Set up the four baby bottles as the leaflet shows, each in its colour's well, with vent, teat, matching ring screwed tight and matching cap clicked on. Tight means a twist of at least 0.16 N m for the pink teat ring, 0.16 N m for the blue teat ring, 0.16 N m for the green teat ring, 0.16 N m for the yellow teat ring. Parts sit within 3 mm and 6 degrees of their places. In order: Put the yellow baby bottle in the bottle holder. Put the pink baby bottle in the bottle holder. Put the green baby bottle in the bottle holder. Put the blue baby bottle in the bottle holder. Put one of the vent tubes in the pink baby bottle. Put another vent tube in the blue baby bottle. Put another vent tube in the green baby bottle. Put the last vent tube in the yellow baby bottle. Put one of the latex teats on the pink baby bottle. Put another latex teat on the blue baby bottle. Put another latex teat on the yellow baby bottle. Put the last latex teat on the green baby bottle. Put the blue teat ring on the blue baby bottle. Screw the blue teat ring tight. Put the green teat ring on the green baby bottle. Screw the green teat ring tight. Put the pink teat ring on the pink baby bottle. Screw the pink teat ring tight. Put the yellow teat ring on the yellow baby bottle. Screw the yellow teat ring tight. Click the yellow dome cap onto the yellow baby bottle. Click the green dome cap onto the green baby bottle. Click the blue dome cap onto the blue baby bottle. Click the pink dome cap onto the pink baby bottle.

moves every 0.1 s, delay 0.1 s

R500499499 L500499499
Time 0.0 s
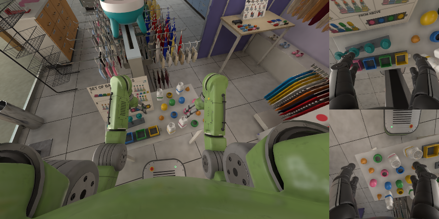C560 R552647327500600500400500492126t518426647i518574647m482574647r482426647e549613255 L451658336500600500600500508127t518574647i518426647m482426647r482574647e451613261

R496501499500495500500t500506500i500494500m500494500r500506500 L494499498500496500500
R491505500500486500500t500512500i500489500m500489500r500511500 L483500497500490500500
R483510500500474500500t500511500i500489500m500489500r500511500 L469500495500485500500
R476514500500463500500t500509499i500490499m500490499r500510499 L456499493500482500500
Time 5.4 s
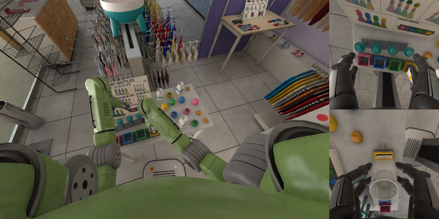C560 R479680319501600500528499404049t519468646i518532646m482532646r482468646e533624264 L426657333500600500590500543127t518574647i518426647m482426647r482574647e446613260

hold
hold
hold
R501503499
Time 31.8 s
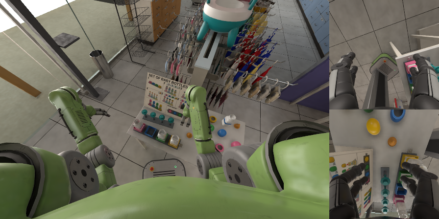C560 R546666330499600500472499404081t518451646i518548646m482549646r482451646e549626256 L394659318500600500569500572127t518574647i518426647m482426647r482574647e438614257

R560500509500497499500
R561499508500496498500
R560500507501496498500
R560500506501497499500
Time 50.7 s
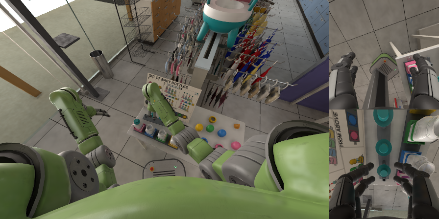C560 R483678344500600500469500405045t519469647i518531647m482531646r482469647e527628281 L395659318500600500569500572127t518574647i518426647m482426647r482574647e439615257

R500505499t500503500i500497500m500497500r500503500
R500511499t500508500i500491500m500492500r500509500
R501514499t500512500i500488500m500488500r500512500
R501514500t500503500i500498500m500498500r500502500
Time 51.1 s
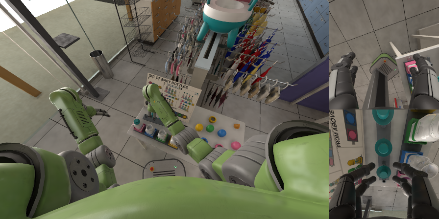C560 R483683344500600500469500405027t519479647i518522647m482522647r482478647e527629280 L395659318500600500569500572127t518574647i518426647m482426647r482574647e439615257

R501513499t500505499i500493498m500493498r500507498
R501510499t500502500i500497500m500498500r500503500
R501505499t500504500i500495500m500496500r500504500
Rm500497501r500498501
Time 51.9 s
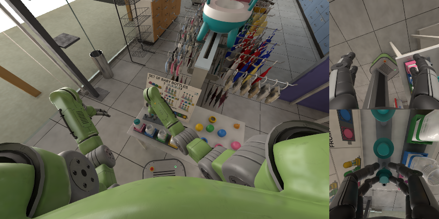C560 R483686344500600501469501405014t519484645i518515645m482518645r482481646e527630280 L395660318500600500569500572127t518574647i518426647m482426647r482574647e439615257

hold
hold
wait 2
Rt500496501i500505502m500499501r500501501
Rm500498501r500502501
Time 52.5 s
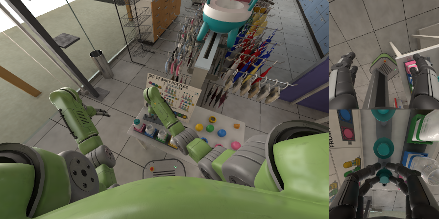C560 R483686344500600501469501405011t519486645i518513645m482519646r482481646e527630280 L395659318500600500569500572127t518574647i518426647m482426647r482574647e439615257

Rt500497501m500498501r500502501
hold
Rm500497500
Rm500497500r500503500
hold
Rm500496500r500504500
R501498498
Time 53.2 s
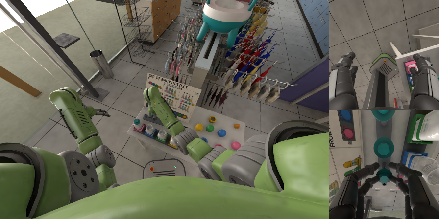C560 R483686344500600501469501405018t519483646i518517646m482519647r482481647e527630280 L395659318500600500569500572127t518574647i518426647m482426647r482574647e439615257

R502489498
R501475499r500505499
R501460499
R501450497m500495498r500505498
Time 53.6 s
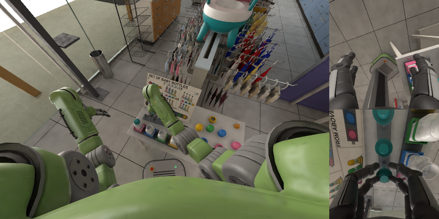C560 R483676344500600501469501405018t519483646i518517646m482519648r482481648e527627280 L395660318500600500569500572127t518574647i518426647m482426647r482574647e439615257

R500444494m500494498r500505498
R498446485r500506498
R495456471m500494498r500506498
R493471459
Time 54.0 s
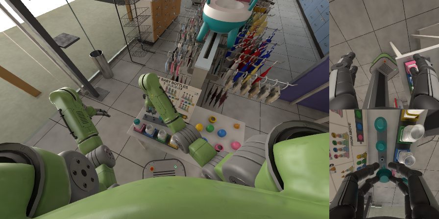C560 R482654337499600501469501405018t519483646i518517646m482519648r482481647e526618278 L395660318500600500569500572127t518574647i518426647m482426647r482574647e439615257

R493487452r500506497
R494500454m500493497r500507497
R495507463
R496509475
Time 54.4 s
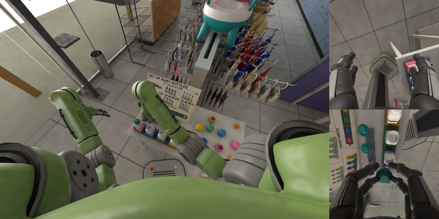C560 R479653319500600501469501405018t519483646i518517646m482518647r482482647e530619268 L395659318500600500569500573127t518574647i518426647m482426647r482574647e438615257

R498508488
R500505496
Rr500508497
Rm500492497
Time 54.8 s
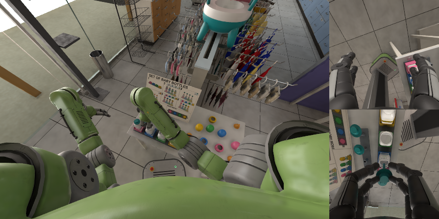C560 R478655316500600501469501405018t519483646i518517646m482518647r482482647e530620266 L395660318500600500569500572127t518574647i518426647m482426647r482574647e439615257

hold
Rr500508498
hold
hold
Rm500491497
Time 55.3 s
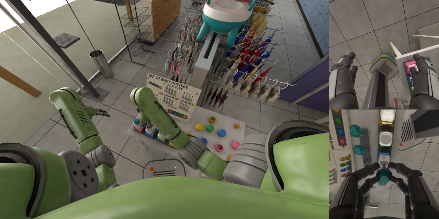C560 R478655316500600500469500405018t519483646i518517646m482518646r482481647e530620266 L395659318500600500569500572127t518574647i518426647m482426647r482574647e439615257

R501501500r500509497
R501502500
R501508499r500510497
R501517499e502508498
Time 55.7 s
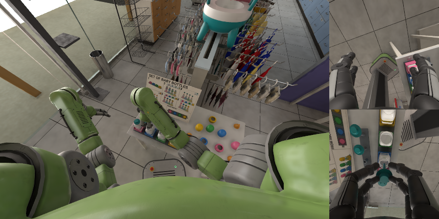C560 R478657317500600500469500405018t519483646i518517646m482518646r482482647e530622266 L395659318500600500569500572127t518574647i518426647m482426647r482574647e439615257

R501526499e504510497
R501534499r500510497
R501535499500500501500m500490497
R501530499
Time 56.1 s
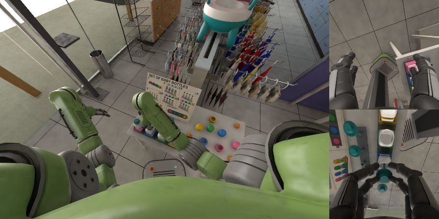C560 R478668316500600500469500405018t519483646i518517646m482518646r482482647e532627265 L395659318500600500569500573127t518574647i518426647m482426647r482574647e439615257

R501524499r500511497
R501515499
R501507499
R501502499m500489497
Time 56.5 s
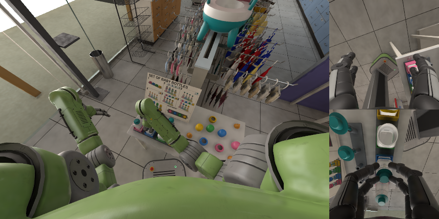C560 R478677316500600500469500405018t519483646i518517646m482518647r482482647e532631264 L395659318500600500569500572127t518574647i518426647m482426647r482574647e439615257

hold
hold
Rt500495500i500506500m500495497r500505496
R501499499t500489500i500511500m500502498r500498497
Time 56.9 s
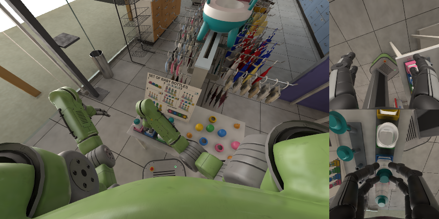C560 R478677317500600500469500405024t519480646i518520646m482519646r482482646e533631264 L395659318500600500569500572127t518574647i518426647m482426647r482574647e438615257

Rt500488500i500512500m500506498r500494498
Rm500507499r500492499
Rm500508500r500491500
Ri500502500m500507501r500493501
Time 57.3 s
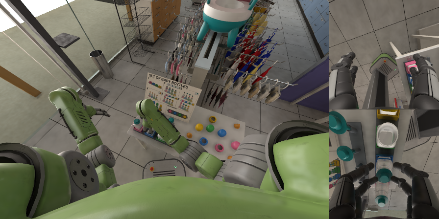C560 R478677316500600500469500405044t519470646i518530646m482525645r482474645e533631264 L395659318500600500569500572127t518574647i518426647m482426647r482574647e439615257

R502497499t500499500m500505501r500495502
R503487500i500501500r500497502
R508478502m500502501
R526478510
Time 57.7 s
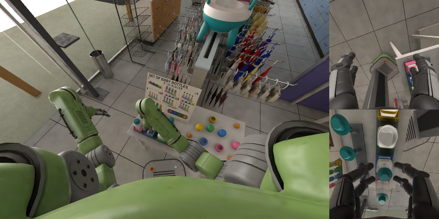C560 R479672317499600500469500405045t519469646i518531647m482530646r482469647e533629264 L395659318500600500569500572127t518574647i518426647m482426647r482574647e439615257

R544485521
R546496534
R539506543
R525516539
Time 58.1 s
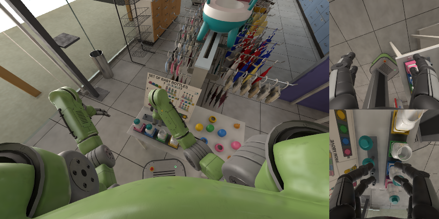C560 R496670331499600500470499405046t519469646i518531647m482531647r482469647e537627268 L394659318500600500569500572127t518574647i518426647m482426647r482574647e438615257

R513521527
R506517514
R502510504
R501504499
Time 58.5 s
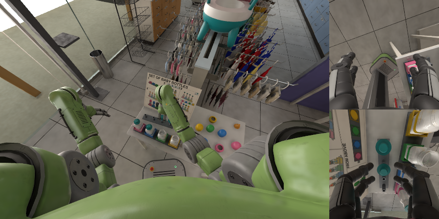C560 R500677338500600499469499405046t519469646i518531647m482531647r482469647e537629271 L395659318500600500569500572127t518574647i518426647m482426647r482574647e439615257

hold
hold
hold
hold
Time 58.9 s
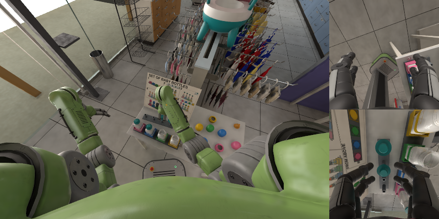C560 R500677338500600500470500405046t519469646i518531647m482531647r482469647e536629271 L394659318500600500569500573127t518574647i518426647m482426647r482574647e438615257

hold
R500500499
hold
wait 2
R501505500t500505500i500495500m500494500r500506500
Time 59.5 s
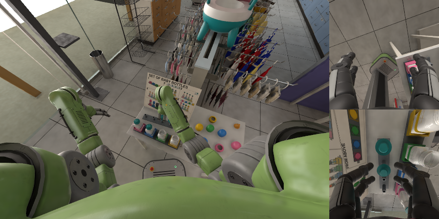C560 R500677338500600500469500405046t519469646i518531647m482531647r482469647e536630271 L395659318500600500569500572127t518574647i518426647m482426647r482574647e438615257

R501511500t500511500i500489500m500489500r500511500
R501514499t500512500i500488500m500488500r500512500
R501515499t500501499i500497499m500497499r500503499
R501513499t500504499i500493498m500492498r500508498
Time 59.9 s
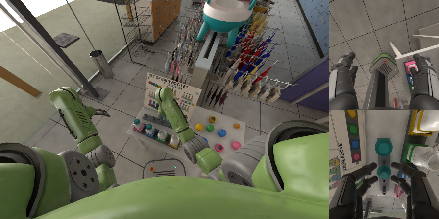C560 R500682338500600500469500405025t519480646i518521647m482521647r482479647e537632271 L395659318500600500569500572127t518574647i518426647m482426647r482574647e438615257

R501510499t500503500i500497500m500497500r500503500
R501505499i500496499m500496499r500505499
Rt500502499i500496499m500495498r500505498
Rr500505498
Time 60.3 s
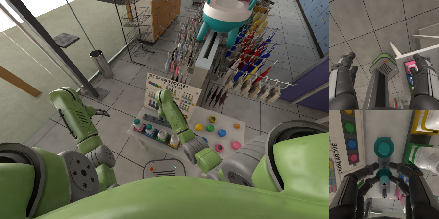C560 R500685338499600500469500405017t519483645i518516645m482519646r482482645e537632271 L395659318500600500569500572127t518574647i518426647m482426647r482574647e438615257

Rm500495499r500505499
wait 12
R501500499
R501491499
R501479499
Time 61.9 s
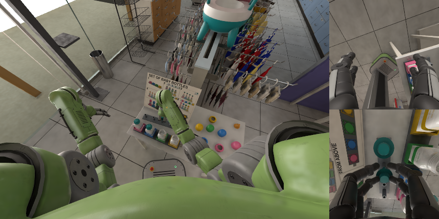C560 R500685338499600500469500405015t519483645i518514645m482519646r482482646e537632271 L395659318500600500569500572127t518574647i518426647m482426647r482574647e438615257

R500463499
R500450497
R497442494
R493442487
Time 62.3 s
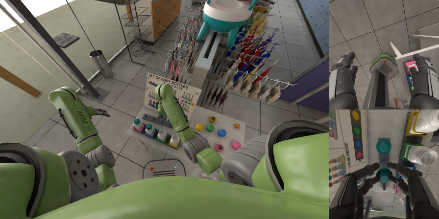C560 R500668337499600501469500405015t519483645i518514645m482519646r482482646e536624272 L395659318500600500569500572127t518574647i518426647m482426647r482574647e438615257

R491454471
R492470454
R500486447
R508497447e523488461 Le500501500
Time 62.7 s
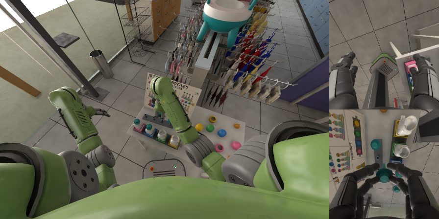C560 R496651323499600501469501405015t519483645i518514645m482519646r482482646e539617262 L395659318500600500569500572127t518574647i518426647m482426647r482574647e439615257

R512505456
R511509468
R507510482
R502507494
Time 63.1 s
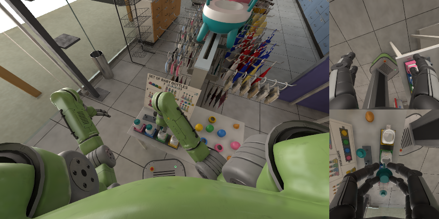C560 R500655308499600501469501405015t519483645i518514645m482519646r482482646e547618251 L394660318500600500569500572127t518574647i518426647m482426647r482574647e438616258

R500504499
hold
hold
hold
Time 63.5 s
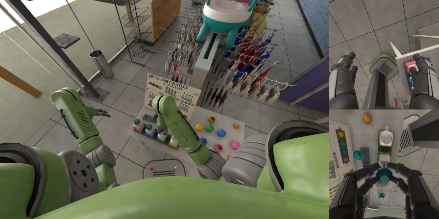C560 R500656307500600500469500405015t519483645i518514645m482519646r482482646e547619250 L395660318500600500569500572127t518574647i518426647m482426647r482574647e438616257

hold
hold
hold
hold
hold
